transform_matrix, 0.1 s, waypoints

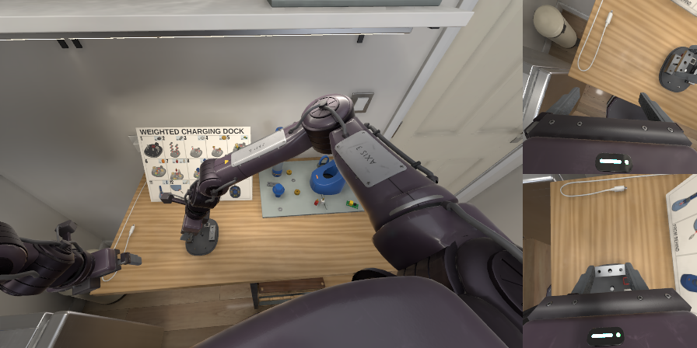R 496 87 73, 16 46 -87, 94 -33 0, 56. L 413 270 135, 24 0 -97, 0 -100 0, 110. Base. Camera 129 -28 674, 61 -27 -75, -40 -92 0
right matrix: 0.290 0.943 0.162 0.496 0.823 -0.332 0.460 0.087 0.488 0.000 -0.873 0.073; gripper: 0.056
left matrix: 0.970 0.000 0.244 0.413 0.000 -1.000 -0.002 0.270 0.244 0.002 -0.970 0.135; gripper: 0.110
base: 0.000 0.000 0.000

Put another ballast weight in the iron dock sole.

right matrix: 0.295 0.941 0.165 0.495 0.821 -0.338 0.459 0.086 0.488 0.000 -0.873 0.071; gripper: 0.046
left matrix: 0.970 -0.001 0.244 0.412 -0.001 -1.000 0.000 0.270 0.244 0.000 -0.970 0.135
base: 0.001 0.000 0.000
